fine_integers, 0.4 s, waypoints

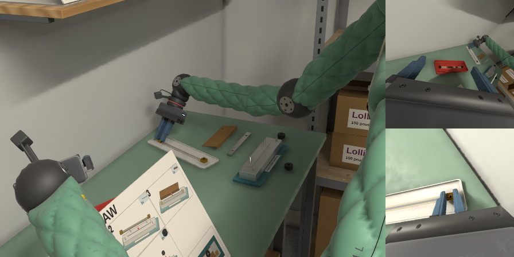R 915 -450 843, 21 58 -79, 94 -34 0, 17. L 719 271 1128, 58 -72 -38, -70 -68 22, 110. Base. Camera 116 865 1584, 41 -81 -42, -90 -44 -3
91475,-45018,84323,-21766,-15380,-7488,1699,71877,27054,112828,20921,-7087,12433,11000,0,0,0

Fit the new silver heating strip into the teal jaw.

89282,-45658,89253,-22566,-14756,-7359,991,71911,27052,112809,20925,-7086,12430,11000,-1,-2,-1
